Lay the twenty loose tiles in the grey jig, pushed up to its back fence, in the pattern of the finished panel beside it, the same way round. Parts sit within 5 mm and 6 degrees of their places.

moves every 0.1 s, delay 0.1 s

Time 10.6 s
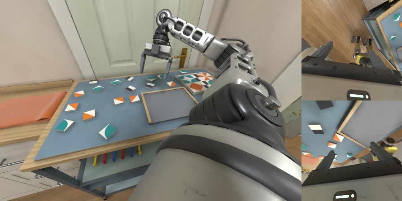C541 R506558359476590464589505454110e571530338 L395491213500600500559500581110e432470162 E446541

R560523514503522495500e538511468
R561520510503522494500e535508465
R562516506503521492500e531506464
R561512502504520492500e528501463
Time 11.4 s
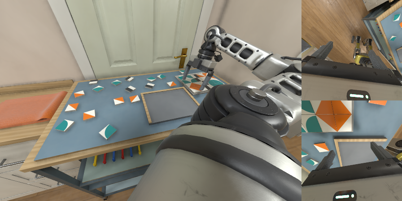C541 R558571363481597489545499411110e598536308 L395491213500600500559500581110e432470162 E446541

R546498490503514491500
R541496489503512492500
R535495490503510493500
R530495490502509493500
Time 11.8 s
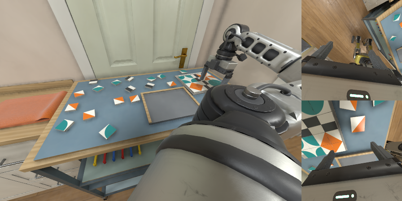C541 R577570359491600497526499403110e603533295 L395491213500600500559500581110e432470162 E446541

R525495492502507494500
R520496493501505496500
R514497495501504497500
R508498497e501493493
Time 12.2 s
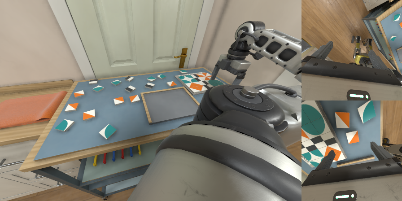C541 R588568355499600499517500401110e605531288 L395491213500600500559500581110e432470162 E446541

R503499499500501499500e500494498
Re500499500
hold
hold
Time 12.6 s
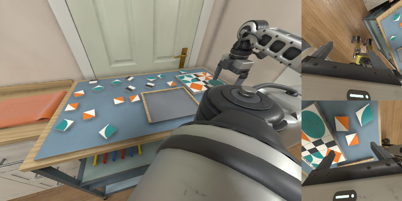C541 R589567355500600500515500401110e605529287 L395491213500600500559500581110e432470162 E446541

R499512499500500500460
R499524499500500500460
R500531500500500500469
R500532500
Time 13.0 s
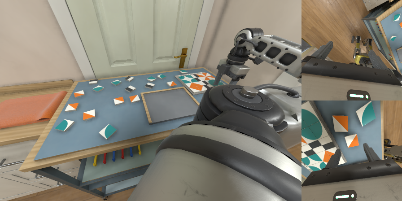C541 R589574355500600500515500401068e605531286 L395491213500600500559500581110e432470162 E446541

R500523499e500510497
R500511499
R500504500
hold
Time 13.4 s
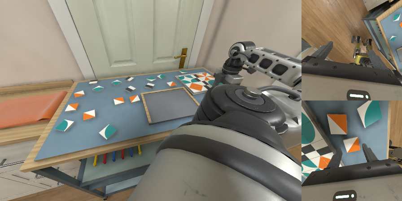C541 R589583355500600500515500401062e605534285 L395491213500600500559500581110e432470162 E446541

hold
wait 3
R502508499
R503515498500499500500
R502515499
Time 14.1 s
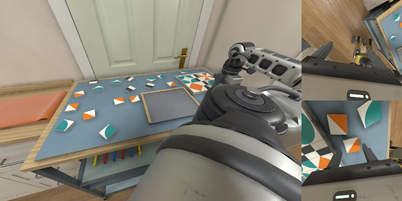C541 R589584354500600500515500401062e606535285 L395491213500600500559500581110e432470162 E446541

R500510500
R500505500
R500502500
R500501500
